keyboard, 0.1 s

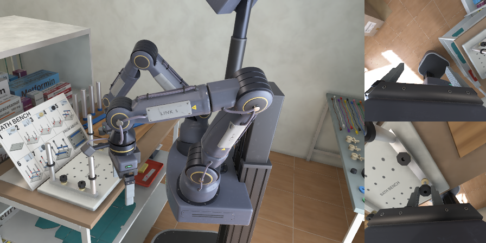R -255 798 1209, 8 99 -9, 75 0 66, 29. L -119 553 629, 0 100 0, -44 0 90, 110. Base. Camera 1618, 4 47 88, 100 -8 0

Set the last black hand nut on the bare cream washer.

R> f3 e1 x27
